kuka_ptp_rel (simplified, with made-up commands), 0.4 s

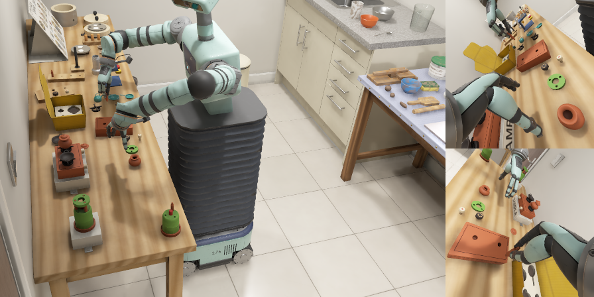R joints 69 43 -45 117 93 -93 53, 454 -25 148, 0 0 -100, 59 81 0, 0, tips 13 31 105, 13 50 106, 6 37 59. L joints -60 136 50 104 161 -38 -54, 451 250 105, -1 0 -100, -37 93 0, 81, tips 13 10 103, 18 -89 104, 3 -90 105. Torso joints 234. Base. Camera 627 1732 1164, -30 -75 -59, -94 33 7

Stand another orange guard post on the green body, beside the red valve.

R: PTP_REL {A1 -0.07, A2 0.07, A3 0.06, A4 0.02, A5 0.02, A6 0.05, A7 -0.09}
L: PTP_REL {A1 0.06, A2 0.08, A3 -0.03, A4 0.01, A5 -0.04, A6 0.04, A7 0.09}
SET_base({forward -1.7, left 119.8, turn_left -0.11})
